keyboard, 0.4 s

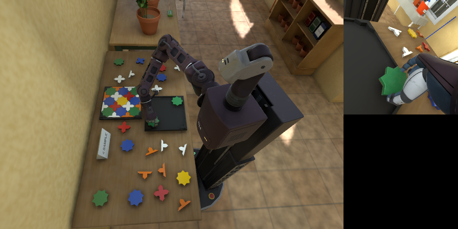R -55 932 537, 0 100 0, 44 0 -90, 38, tips 12 5 105, 13 73 106, 5 38 53, -9 36 47, -18 35 42. Base. Camera 979, 5 85 53, 100 -6 0

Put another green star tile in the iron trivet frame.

> a2 f14 s3 e1 x15
